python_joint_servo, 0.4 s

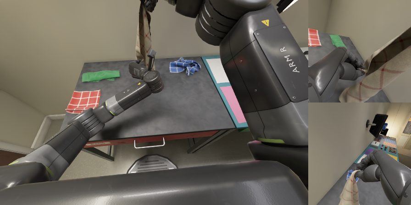R joints 112 -7 -90 56 47 -115 131, 609 -25 1260, 58 -12 -81, 17 -95 26, 0, tips 15 41 125, 22 52 126, 4 47 125, -12 47 122, -28 49 109. L joints 49 4 -63 88 -29 -97 152, 599 22 1006, 90 -22 -37, -24 -97 1, 0, tips 14 -38 125, 21 -49 125, 4 -45 125, -13 -47 122, -27 -49 109. Torso joints 333. Base. Head -5 56. Camera 72 -6 1411, 54 -5 -84, -9 -100 0
right.servo_j([1.952, -0.117, -1.575, 0.970, 0.816, -2.013, 2.281])
right.gripper.move(0.000)
right.move_thumb(0.015, 0.041, 0.125)
right.move_index(0.022, 0.052, 0.126)
right.move_middle(0.004, 0.047, 0.125)
right.move_ring(-0.012, 0.047, 0.122)
right.move_little(-0.028, 0.049, 0.109)
left.servo_j([0.848, 0.078, -1.100, 1.543, -0.499, -1.686, 2.658])
left.gripper.move(0.000)
left.move_thumb(0.014, -0.038, 0.125)
left.move_index(0.021, -0.049, 0.125)
left.move_middle(0.004, -0.045, 0.125)
left.move_ring(-0.013, -0.047, 0.122)
left.move_little(-0.027, -0.049, 0.109)
torso.move(0.333)
base.move(0.000, 0.000, 0.000)
head.move(-0.087, 0.976)

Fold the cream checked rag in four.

right.move_thumb(0.017, 0.058, 0.119)
right.move_index(0.020, 0.042, 0.122)
right.move_middle(0.005, 0.042, 0.123)
left.move_thumb(0.017, -0.056, 0.119)
left.move_index(0.020, -0.039, 0.121)
left.move_middle(0.005, -0.043, 0.124)
left.move_little(-0.028, -0.049, 0.109)
head.move(-0.085, 0.976)
